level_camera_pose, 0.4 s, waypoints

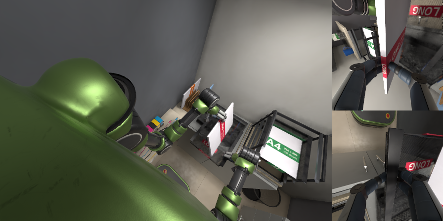R 417 833 151, -26 91 32, -74 -40 54, 0, tips 0 -6 143, 12 10 143, -12 7 145. L 344 614 336, 74 63 -23, -45 72 52, 3, tips 0 9 143, 12 -11 146, -12 -12 147. Base. Camera 943, 0 84 55, 100 0 0
R604708288474591532426460554000t500500500i500500500m500500500 L586653334574563477455572552003t500500500i500500500m500500500 B500500500

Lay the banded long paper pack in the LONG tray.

R604708288474591533426460554000t500519490i500482490m500480488 L585655332574563477455573552000t500476487i500523488m500526486
